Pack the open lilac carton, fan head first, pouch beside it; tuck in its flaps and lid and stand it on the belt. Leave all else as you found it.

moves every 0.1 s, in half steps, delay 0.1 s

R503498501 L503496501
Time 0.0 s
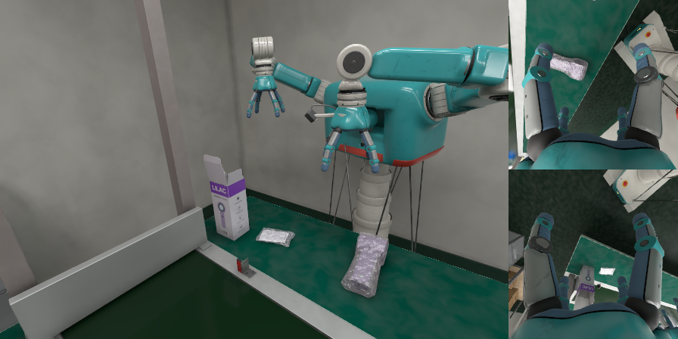C520 R509533490500600499548500412126t500427623i572500623m500572623r428500623e512493562 L551553396500600500453500588126t500573623i573500623m500427623r427500623e621509378

B504500501
B513500503
R497498499 L497500499 B525500507
B536501512
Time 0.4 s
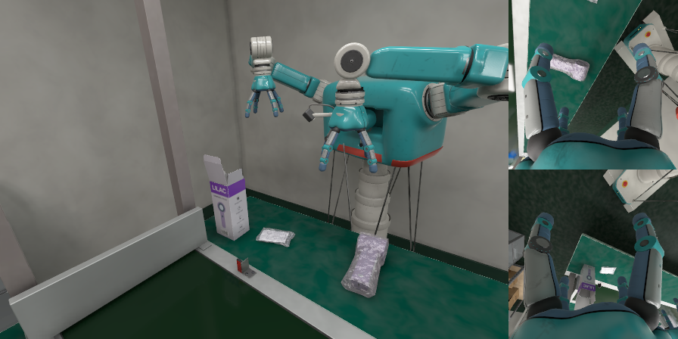C520 R504533487500600499548500412126t500427623i572500623m500572623r428500623e507493558 L547552393500600500452500588126t500573623i573500623m500427623r427500623e617509375

B547501516
B555502515
B561502515
B564503514
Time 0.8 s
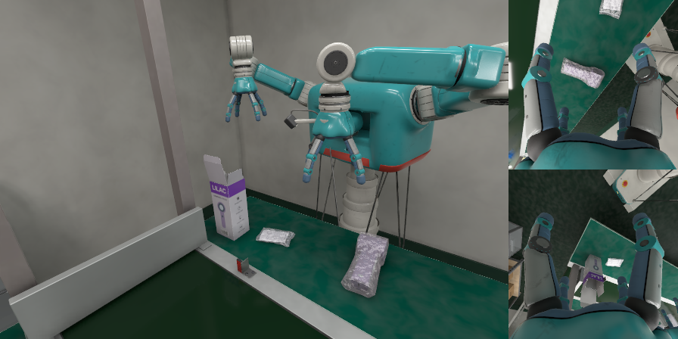C520 R486533469500600499553500415126t500427623i572500623m500572623r428500623e485493541 L533553378500600500448500585126t500573623i573500623m500427623r427500623e605509364

B565503512
B562504509
B556504506
B548504500
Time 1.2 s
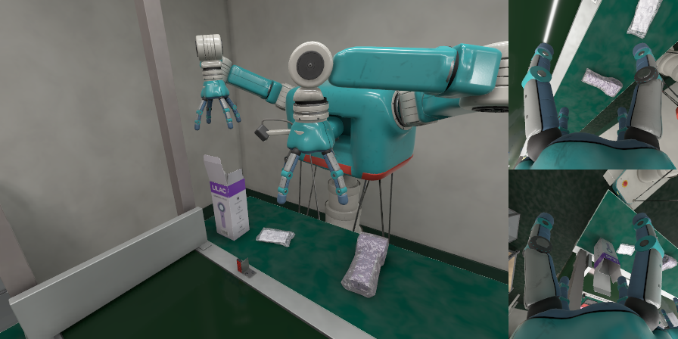C520 R465534447500600500559500419126t500427623i572500623m500572623r428500623e460493519 L520553359500600500442500581126t500573623i573500623m500427623r427500623e592509351

B537505492
B526505488
B513505482
hold
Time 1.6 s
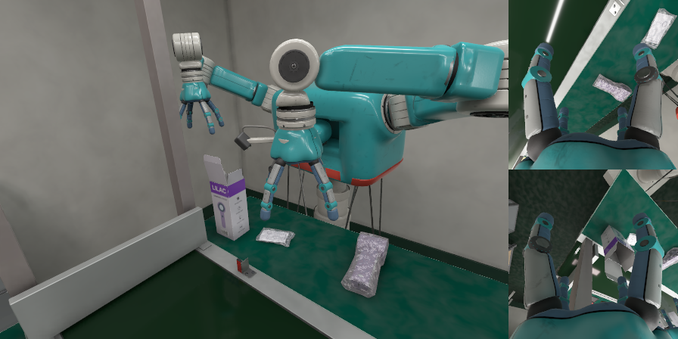C520 R456534439500600500559500419126t500427623i572500623m500572623r428500623e450493511 L511553351500600500441500581126t500573623i573500623m500427623r427500623e583509344

hold
hold
hold
hold
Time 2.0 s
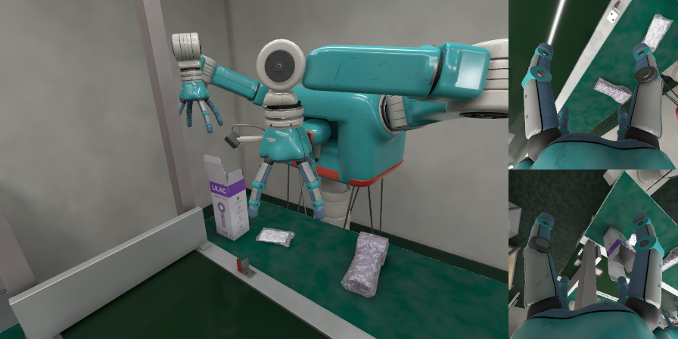C520 R456533441500600500558500418126t500427623i572500623m500572623r428500623e450493513 L509553353500600500443500582126t500573623i573500623m500427623r427500623e581509344

hold
hold
hold
hold
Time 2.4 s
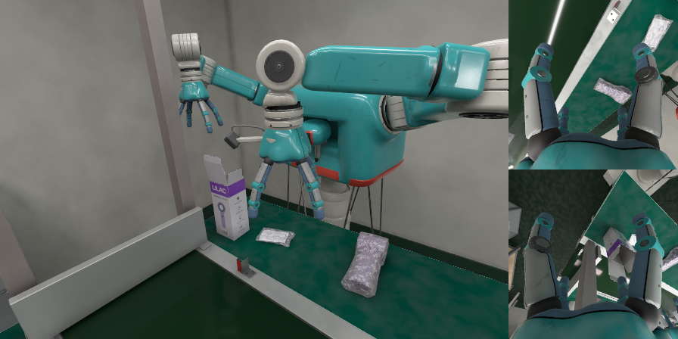C520 R456533441500600500558500418126t500427623i572500623m500572623r428500623e451493513 L509553353500600500443500582126t500573623i573500623m500427623r427500623e581509344

L505500502499492498500t500494500i494500500m500506500r506500500 B500500500
L511504502500480496500t500488500i488500500m500512500r512500500
L518510504504464492500t500488500i488500500m500512500r512500500
L526516507505450490500t500492502i487500503m500513503r513500503
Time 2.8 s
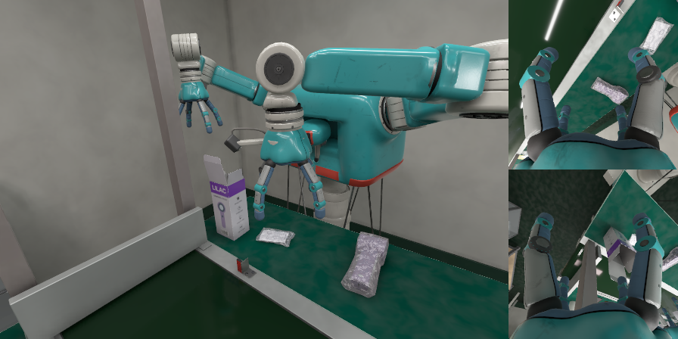C520 R456534441500600500558500418126t500427623i572500623m500572623r428500623e451493513 L511554353503600501431501573111t500562623i562500624m500438624r438500624e581510344

L533520507504438488500t500503500i499500500m500501500r501500500
L536522506503432486500t500502499i500500499m500500499r500500499
L537524508503430486500t500501498
L535524508503430486500t500496500i496500500m500504500r504500500
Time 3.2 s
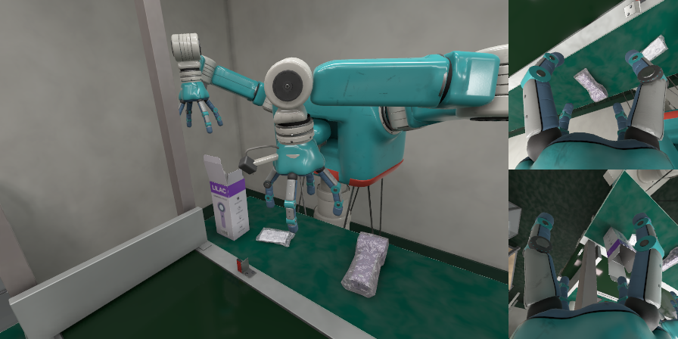C520 R456533441500600500558500418126t500427623i572500623m500572623r428500623e451493513 L518560355511599508406508532108t500562623i559500624m500441624r441500624e585511343

L535522508505430485500t500480501i473500499m500527499r527500499
L537522508505430483500t500499500i501500500m500499500r499500500
L536524506503430484500e525498497
L534524506502430482500t500509499
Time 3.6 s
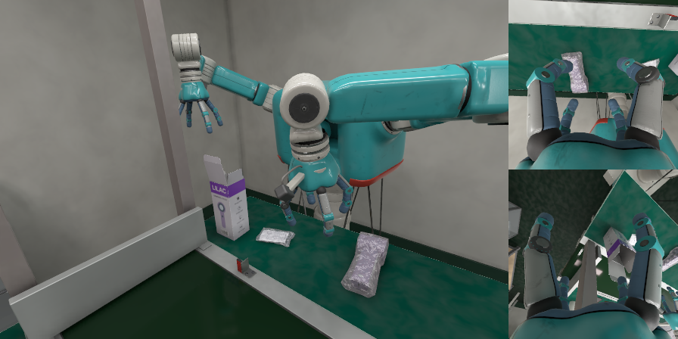C520 R456533441500600500558500418126t500427623i572500623m500572623r428500623e451493513 L526565356516597518404519481096t500556624i553500624m500447624r447500624e590512342

L535522508499430479500
L537522508495434476500
L537524508494434472500
L535524508495434470500
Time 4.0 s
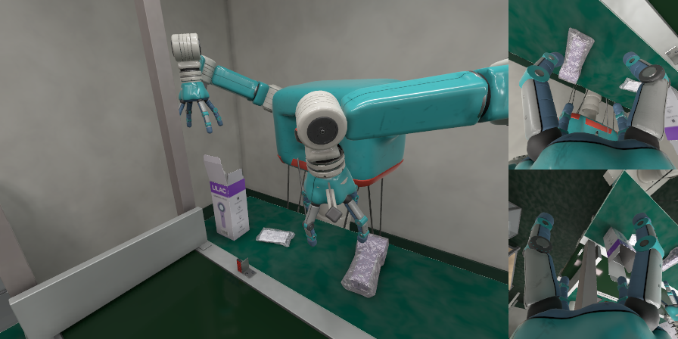C520 R456533441500600500558500418126t500427623i572500623m500572623r428500623e451493513 L534571358522594525429533437105t500560623i559500624m500441624r441500624e595512341

L534524506495434470500
L536522506493436470500
L537522508493434470500
L537524508493434470500
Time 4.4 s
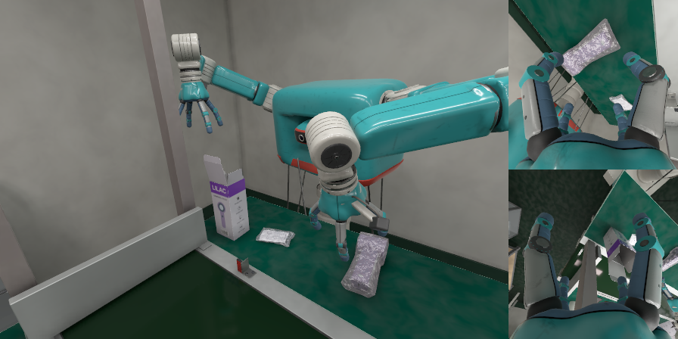C520 R456533441500600500558500418126t500427623i572500623m500572623r428500623e451493513 L541576359528590533476540412105t500560623i559500624m500441624r441500624e598514341

L533522507494442472500
L530518506495448474500e515498501
L521512505496460482500
L513506501498476490500
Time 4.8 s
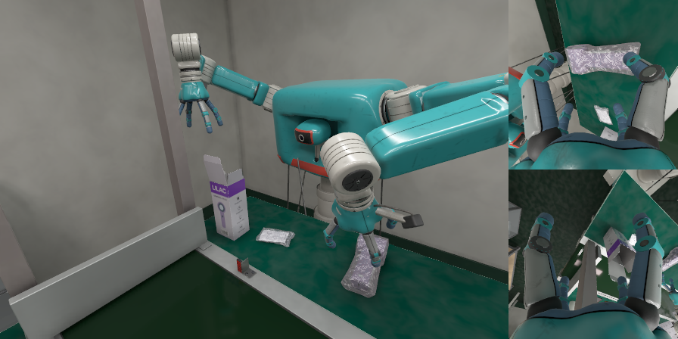C520 R456533441500600499558500418126t500427623i572500623m500572623r428500623e451493513 L547581361529586541518537409105t500560623i559500623m500441624r441500624e602514341

L507502502500488494500
L503500501499496498500
hold
hold
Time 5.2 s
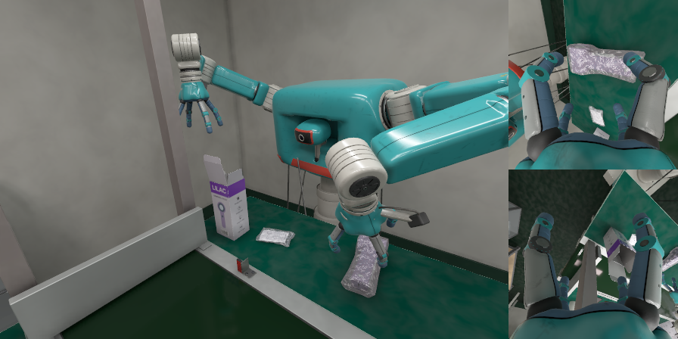C520 R456533441500600500558500418126t500427623i572500623m500572623r428500623e451493513 L548581361529586543524537410105t500560623i559500623m500441624r441500624e602514341

hold
hold
L503494501
hold
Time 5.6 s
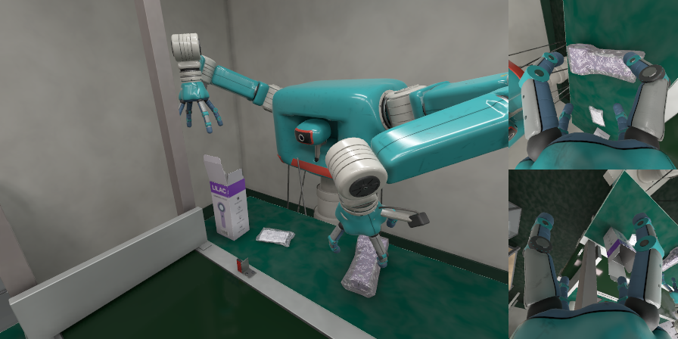C520 R456533441500600500558500418126t500427623i572500623m500572623r428500623e451493513 L548581361529586543524537410105t500560623i559500623m500441624r441500624e602514341

hold
hold
L504512499507500495500
L506528498514500491500
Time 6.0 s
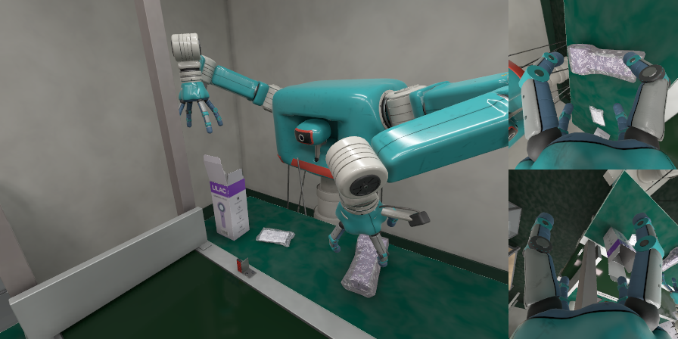C520 R456533441500600499558500418126t500427623i572500623m500572623r428500623e451493513 L548582361530584544524538411105t500560623i559500623m500441624r441500624e602515341

L507546495517498487500
L507554495519498487500
L508552497
L504544499506500498500
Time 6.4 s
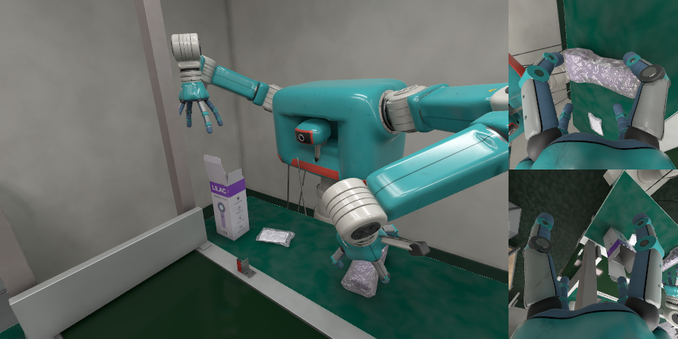C520 R456534441500600500558500418126t500427623i572500623m500572623r428500623e451493513 L550593360537576554529546416105t500560623i559500623m500441624r441500624e596522340

L502532499
L501524502
L501516502
L503510501
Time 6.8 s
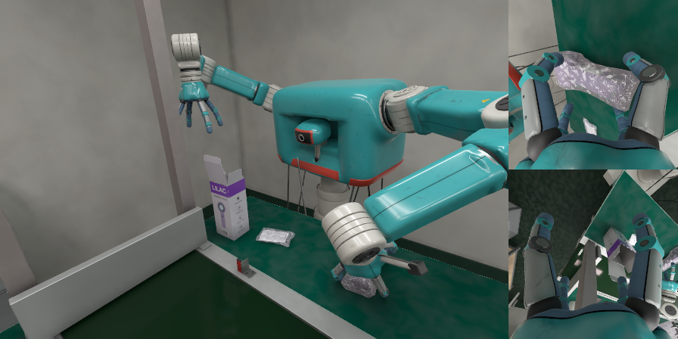C520 R456533441500600499558500418126t500427623i572500623m500572623r428500623e451493513 L550599360537575555529547416105t500560623i559500623m500441624r441500624e595526339

hold
L500498500
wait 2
L501500502
L501502502
hold
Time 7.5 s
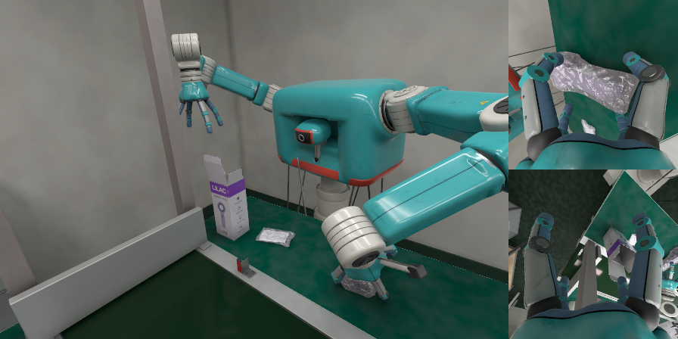C520 R456533441500600499558500418126t500427623i572500623m500572623r428500623e451493513 L550600360537576554529546416105t500559623i559500623m500441624r441500623e594526339

L503502501
hold
Lr499500500
Lt500494500i497500500m500503500r503500500
Li496500500m500504500r504500500
hold
Li496500500m500504500r504500500
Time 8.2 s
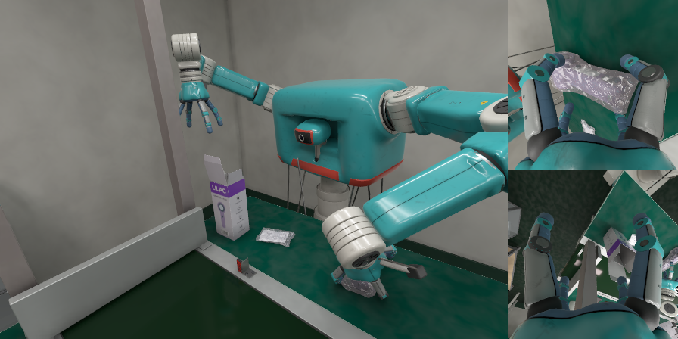C520 R456534441500600500558500418126t500427623i572500623m500572623r428500623e451493513 L550600360536576554528547416097t500554623i556500623m500444623r444500623e595526339

Li496500500m500504500r505500500
Lt500499500i496500500m500504500
Lt500498500i496500500m500504500r505500500
Lt500497500i496500500m500504500r505500500
Lt500497500i496500500m500504500r505500500
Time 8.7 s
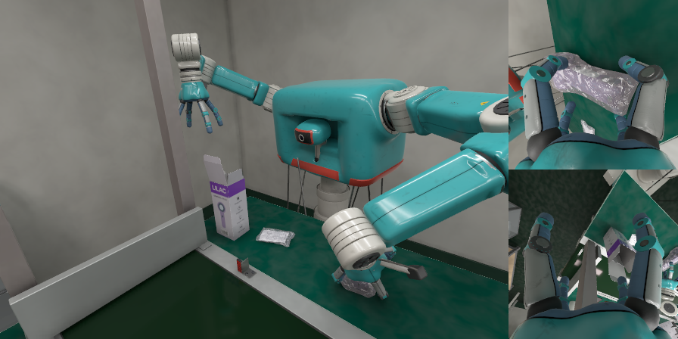C520 R456533441500600500558500418126t500427623i572500623m500572623r428500623e451493513 L550600360537575555529547416090t500552623i551500623m500449623r449500623e595526339

Lt500497500i496500500m500504500r505500500
Lt500497500i495500500m500505500r505500500
Lt500497500i495500500m500505500r505500500
Lt500502500i495500500m500505500r499500500
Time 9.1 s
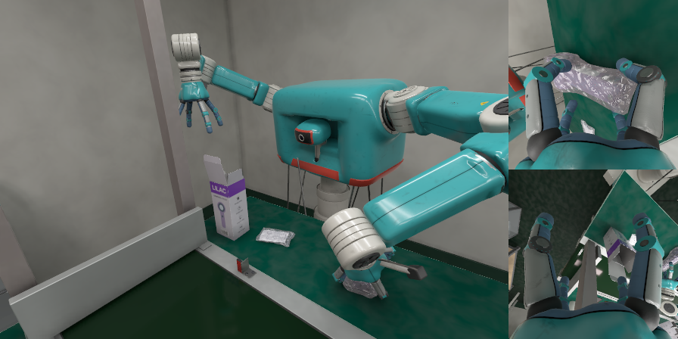C520 R456533441500600500558500418126t500427623i572500623m500572623r428500623e451493513 L550600360537575555529547416080t500549623i545500623m500455623r454500623e595526339

Li495500500m500505500r499500500
Li495500500m500505500
Li495500500m500505500
Li495500500m500505500
Li495500500m500505500
Li495500500m500505500
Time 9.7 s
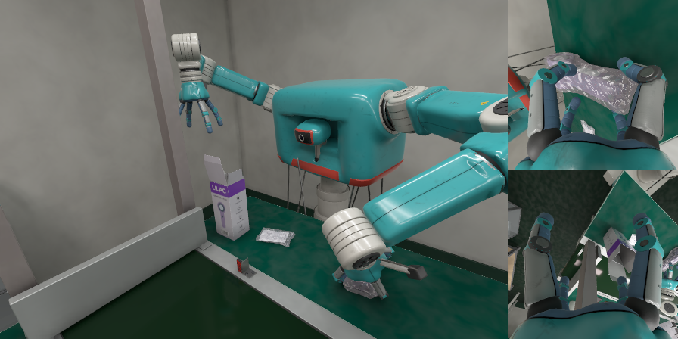C520 R456533441500600500558500418126t500427623i572500623m500572623r428500623e451493513 L550600360537575555529547416075t500551623i538500623m500463623r453500623e595526339

Li495500500m500505500
Li494500500m500506500
Li494500500m500506500
Li494500500m500506500
Lt500495500i495500499m500505499r505500500
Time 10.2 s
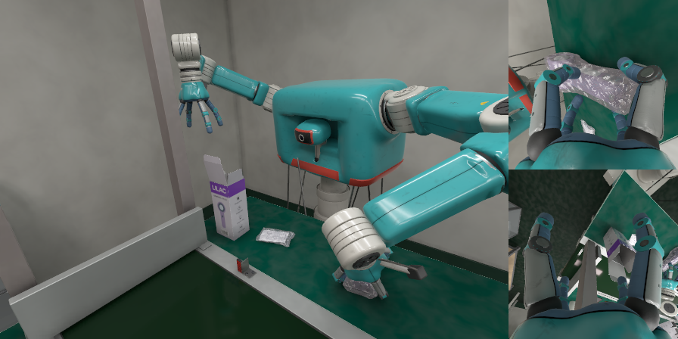C520 R456533441500600499558500418126t500427623i572500623m500572623r428500623e451493513 L550600360537575555529547416070t500551623i532500624m500468624r453500623e595526339

Lt500492500i490500497m500510497r510500499
hold
Lt500494500
Lt500493500i490500497m500510497r511500499
Lt500492499i489500496m500511496r512500498
Rt500504500i496500500m500496500r504500500 Lt500491499i488500496m500512496r514500498
